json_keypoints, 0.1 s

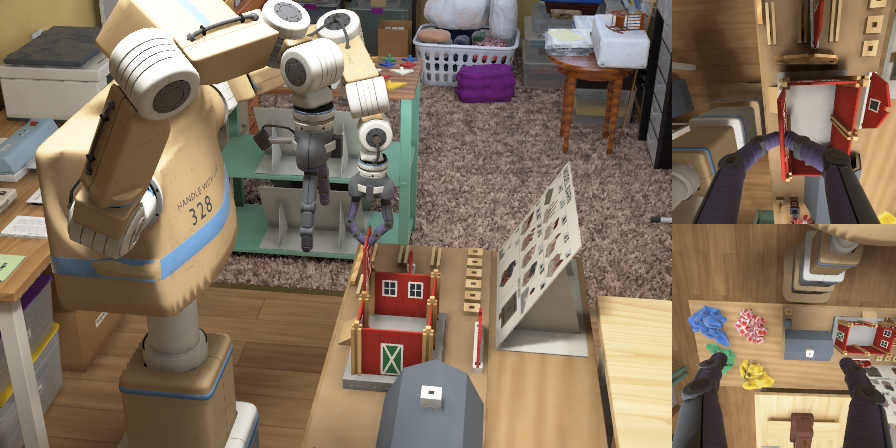R 336 -234 535, 0 0 -100, 0 100 0, 126, tips 0 -74 146, 0 74 147. L 354 235 251, -5 -3 -100, 100 1 -5, 0, tips 0 6 145, 0 -9 146. Base. Camera 574 -1473 1181, -15 87 -46, 99 16 -1
{"right": {"points": [335.8, -234.0, 655.2, 335.7, -307.0, 535.2, 335.8, -160.9, 535.3], "thumb": [0.0, -74.4, 146.1], "index": [0.0, 73.6, 146.7]}, "left": {"points": [359.2, 238.4, 370.3, 363.5, 235.4, 250.0, 343.5, 235.3, 251.0], "thumb": [0.0, 6.0, 145.1], "index": [0.0, -9.0, 145.8]}, "base": [0.0, 0.0, 0.000]}

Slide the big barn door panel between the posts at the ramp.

{"left": {"points": [358.7, 237.9, 361.0, 363.1, 234.9, 240.7, 343.1, 234.7, 241.6], "thumb": [0.0, -14.1, 132.8], "index": [0.0, 23.0, 125.0]}, "base": [0.2, -0.1, 0.000]}
